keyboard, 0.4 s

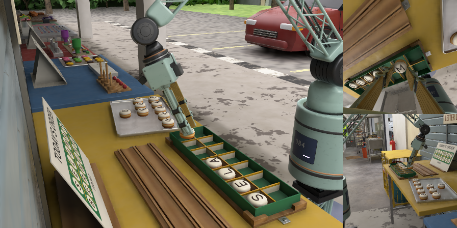R 51 432 1012, 41 91 -9, 23 -1 97, 48. Camera 532, 0 36 93, 100 1 0

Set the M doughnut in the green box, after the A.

> d40 f7 s57 e6 x1
